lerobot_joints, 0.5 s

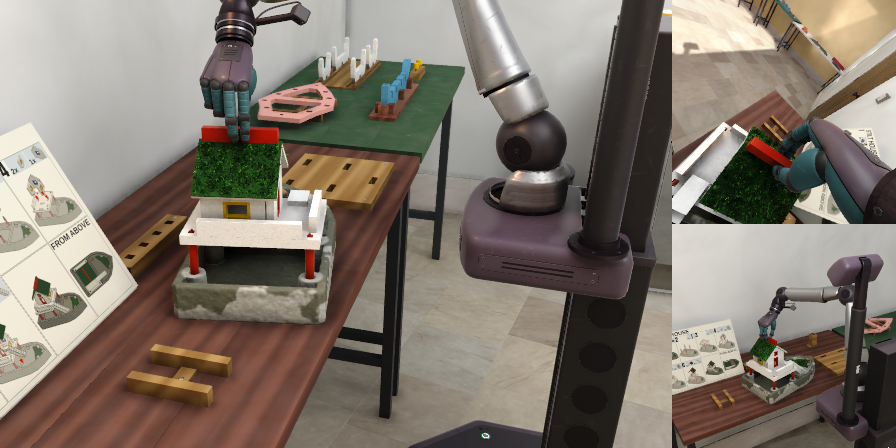R joints 21 32 51 77 15 74 -84, 498 213 280, -1 4 -100, -24 97 4, 9, tips 15 33 124, 23 58 126, 7 58 126, -10 43 56, -22 42 51. Torso joints 645. Camera 50 1208 635, 25 -87 -43, -96 -29 1
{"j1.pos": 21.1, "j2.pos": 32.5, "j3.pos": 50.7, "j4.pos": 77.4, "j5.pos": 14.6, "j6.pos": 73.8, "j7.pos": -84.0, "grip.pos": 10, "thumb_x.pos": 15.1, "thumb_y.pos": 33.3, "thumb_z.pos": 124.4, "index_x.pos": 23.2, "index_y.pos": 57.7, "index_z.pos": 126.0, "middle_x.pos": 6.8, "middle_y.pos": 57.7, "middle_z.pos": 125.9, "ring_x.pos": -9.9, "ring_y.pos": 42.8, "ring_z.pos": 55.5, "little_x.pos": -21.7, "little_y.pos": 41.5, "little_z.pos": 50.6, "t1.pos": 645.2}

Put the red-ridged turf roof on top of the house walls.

{"j1.pos": 21.1, "j2.pos": 32.7, "j3.pos": 50.6, "j4.pos": 77.7, "j5.pos": 14.5, "j6.pos": 73.4, "j7.pos": -84.2, "grip.pos": 9, "thumb_x.pos": 15.1, "thumb_y.pos": 32.3, "thumb_z.pos": 124.4, "index_x.pos": 23.4, "index_y.pos": 58.8, "index_z.pos": 126.0, "middle_x.pos": 6.6, "middle_y.pos": 58.7, "middle_z.pos": 125.9, "ring_x.pos": -10.0, "ring_y.pos": 43.0, "ring_z.pos": 55.2, "little_x.pos": -21.4, "little_y.pos": 41.5, "little_z.pos": 50.7, "t1.pos": 645.1}
